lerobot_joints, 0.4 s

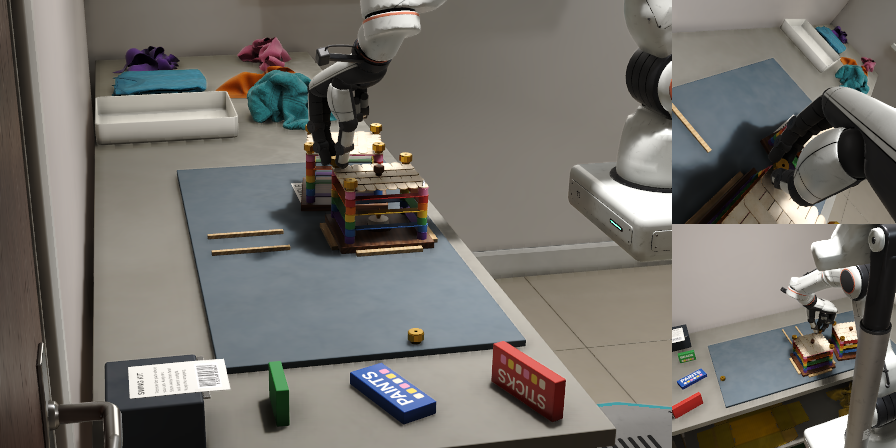R joints -4 16 108 -63 64 85, 623 -85 140, 0 0 -100, 33 -94 0, 9, tips 16 50 175, 33 75 177, 11 86 179, -14 60 80, -31 59 73. Torso joints 482. Base. Camera 981 1706 711, -18 -92 -36, -98 20 0
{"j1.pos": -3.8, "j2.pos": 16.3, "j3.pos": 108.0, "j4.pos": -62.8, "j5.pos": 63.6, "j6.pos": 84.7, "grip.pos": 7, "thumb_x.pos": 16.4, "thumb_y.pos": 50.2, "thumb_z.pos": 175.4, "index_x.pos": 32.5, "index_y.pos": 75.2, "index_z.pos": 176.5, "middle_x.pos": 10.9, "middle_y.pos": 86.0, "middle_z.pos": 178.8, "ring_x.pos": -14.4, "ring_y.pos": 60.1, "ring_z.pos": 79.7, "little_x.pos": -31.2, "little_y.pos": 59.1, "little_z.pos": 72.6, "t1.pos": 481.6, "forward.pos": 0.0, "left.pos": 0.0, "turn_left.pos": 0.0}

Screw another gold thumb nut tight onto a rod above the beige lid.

{"j1.pos": -4.6, "j2.pos": 19.7, "j3.pos": 103.2, "j4.pos": -62.8, "j5.pos": 73.0, "j6.pos": 88.4, "grip.pos": 0, "thumb_x.pos": 29.2, "thumb_y.pos": 87.2, "thumb_z.pos": 159.4, "index_x.pos": 30.5, "index_y.pos": 63.2, "index_z.pos": 171.5, "middle_x.pos": 6.9, "middle_y.pos": 59.9, "middle_z.pos": 165.8, "ring_x.pos": -14.3, "ring_y.pos": 61.9, "ring_z.pos": 78.9, "little_x.pos": -30.3, "little_y.pos": 59.1, "little_z.pos": 73.0, "t1.pos": 481.6, "forward.pos": -0.1, "left.pos": 0.0, "turn_left.pos": 0.0}
